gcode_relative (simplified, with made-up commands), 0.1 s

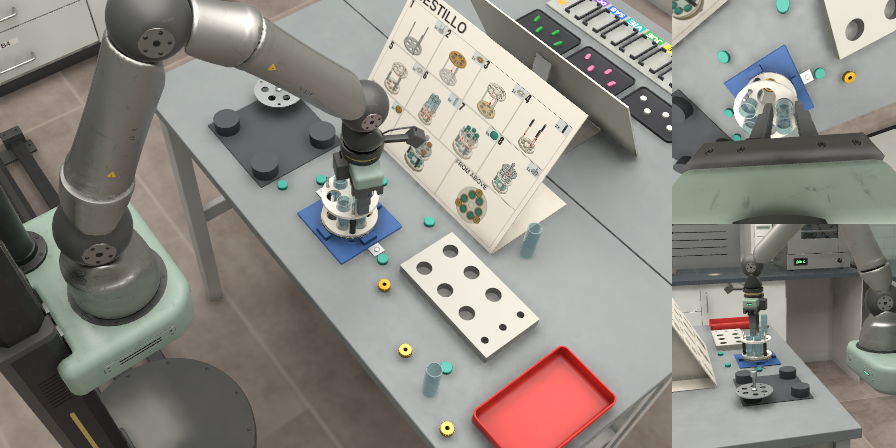R 450 -131 947, 0 -1 -100, -40 -91 1, 31. Base. Camera -67 -767 2004, 35 47 -81, 81 -59 0

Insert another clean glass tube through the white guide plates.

G91 G1 X-0.1 Y0.0 Z8.8 A0.0 B0.0 C0.0 S39.6
